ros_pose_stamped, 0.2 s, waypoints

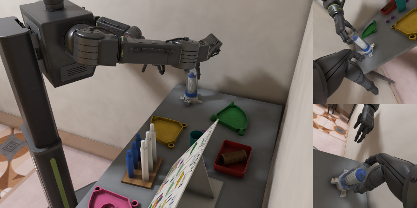R 599 -86 149, 0 -1 -100, -1 100 -1, 65, tips 13 0 105, 20 77 105, 5 78 105, -8 33 55, -18 33 50. L 483 79 132, 0 0 -100, -64 77 0, 81, tips 13 11 103, 20 -88 105, 5 -90 105, -9 -34 55, -19 -34 49. Base. Camera -228 -1019 810, 46 69 -55, 82 -57 -3
right_pose: {position: {x: 0.5990, y: -0.0858, z: 0.1490}, orientation: {x: -0.006, y: 1.000, z: -0.003, w: 0.000}}
right_gripper: {position: 0.0647}
right_thumb: {thumb_x: 0.0125, thumb_y: 0.0000, thumb_z: 0.1048}
right_index: {index_x: 0.0200, index_y: 0.0769, index_z: 0.1053}
right_middle: {middle_x: 0.0054, middle_y: 0.0776, middle_z: 0.1053}
right_ring: {ring_x: -0.0079, ring_y: 0.0333, ring_z: 0.0549}
right_little: {little_x: -0.0179, little_y: 0.0328, little_z: 0.0498}
left_pose: {position: {x: 0.4825, y: 0.0787, z: 0.1323}, orientation: {x: -0.338, y: 0.941, z: 0.000, w: 0.001}}
left_gripper: {position: 0.0806}
left_thumb: {thumb_x: 0.0127, thumb_y: 0.0108, thumb_z: 0.1030}
left_index: {index_x: 0.0197, index_y: -0.0877, index_z: 0.1048}
left_middle: {middle_x: 0.0054, middle_y: -0.0896, middle_z: 0.1051}
left_ring: {ring_x: -0.0085, ring_y: -0.0338, ring_z: 0.0555}
left_little: {little_x: -0.0187, little_y: -0.0338, little_z: 0.0490}
base: {forward: 0.0000, left: 0.0000, turn_left: 0.000}

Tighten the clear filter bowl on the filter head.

right_pose: {position: {x: 0.5973, y: -0.0835, z: 0.1494}, orientation: {x: -0.103, y: 0.995, z: 0.001, w: -0.001}}
right_gripper: {position: 0.0378}
right_thumb: {thumb_x: 0.0126, thumb_y: 0.0091, thumb_z: 0.1049}
right_index: {index_x: 0.0200, index_y: 0.0686, index_z: 0.1053}
right_middle: {middle_x: 0.0053, middle_y: 0.0684, middle_z: 0.1053}
right_ring: {ring_x: -0.0080, ring_y: 0.0334, ring_z: 0.0544}
right_little: {little_x: -0.0179, little_y: 0.0328, little_z: 0.0494}
left_pose: {position: {x: 0.4825, y: 0.0789, z: 0.1323}, orientation: {x: -0.338, y: 0.941, z: -0.001, w: 0.001}}
left_thumb: {thumb_x: 0.0128, thumb_y: 0.0110, thumb_z: 0.1026}
left_index: {index_x: 0.0197, index_y: -0.0894, index_z: 0.1048}
left_middle: {middle_x: 0.0054, middle_y: -0.0898, middle_z: 0.1046}
left_ring: {ring_x: -0.0085, ring_y: -0.0338, ring_z: 0.0549}
left_little: {little_x: -0.0185, little_y: -0.0344, little_z: 0.0476}
base: {forward: 0.0000, left: 0.0001, turn_left: 0.000}
